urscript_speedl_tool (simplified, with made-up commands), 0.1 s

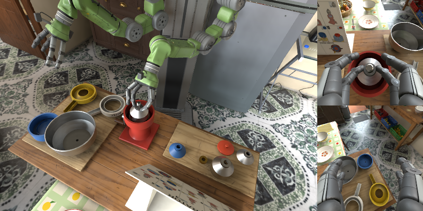R -428 447 623, -53 71 -47, -66 0 75, 126, tips 18 -74 147, 18 74 147, -18 74 147, -18 -74 147. L -57 582 492, -34 72 -61, -87 1 50, 51, tips 18 33 147, 18 -33 147, -18 -21 149, -18 21 149. Base. Camera 807, 4 76 65, 100 -5 0

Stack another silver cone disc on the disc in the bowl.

right: speedl(in_tool([0.000, 0.000, 0.000, 0.00, 0.00, 0.00]), a=5)
right: rq_move(0)
right: set_thumb([0.000, 0.000, 0.000])
right: set_index([0.000, 0.000, 0.000])
right: set_middle([0.000, 0.000, 0.000])
right: set_ring([0.000, 0.000, 0.000])
left: speedl(in_tool([-0.039, -0.003, 0.039, 0.00, 0.00, 0.00]), a=5)
left: rq_move(153)
left: set_thumb([0.000, 0.000, 0.000])
left: set_index([0.000, 0.000, 0.000])
left: set_middle([0.000, 0.000, 0.000])
left: set_ring([0.000, 0.000, 0.000])
set_base([0.000, 0.000, 0.00])
